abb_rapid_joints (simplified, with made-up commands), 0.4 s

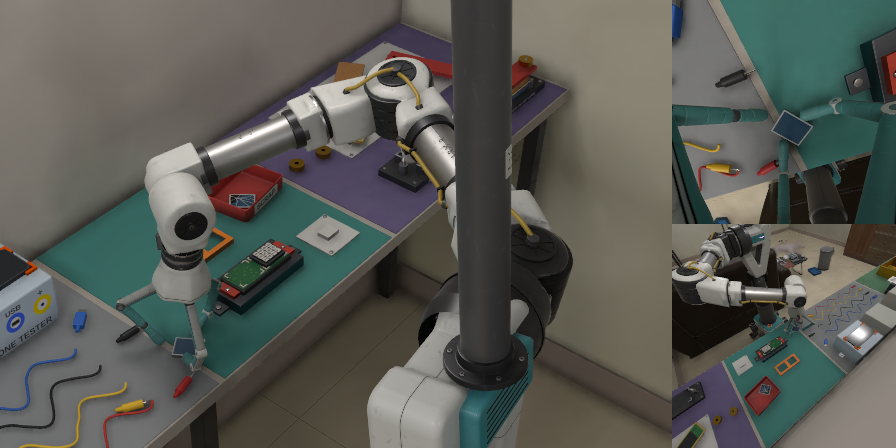R joints 103 43 -106 99 -90 73 28, 556 -128 -15, 7 4 -100, -88 -47 -8, 47, tips 0 -30 167, 26 15 167, -26 15 168. Torso joints 253. Camera -267 786 1248, 40 -66 -63, -85 -53 2
MoveAbsJ [102.9,42.5,-106.3,98.5,-90.3,73.0,27.5], v10, fine, tool0;
g_MoveTo 47.3;
Set_thumb [0.0,-30.0,167.5];
Set_index [26.1,14.9,167.3];
Set_middle [-26.3,14.8,167.7];
Set_torso [252.9];

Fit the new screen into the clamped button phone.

MoveAbsJ [102.5,42.6,-106.3,98.5,-90.5,72.6,27.5], v10, fine, tool0;
g_MoveTo 45.7;
Set_thumb [0.0,-27.6,167.5];
Set_index [24.1,13.9,167.2];
Set_middle [-24.4,13.9,167.8];
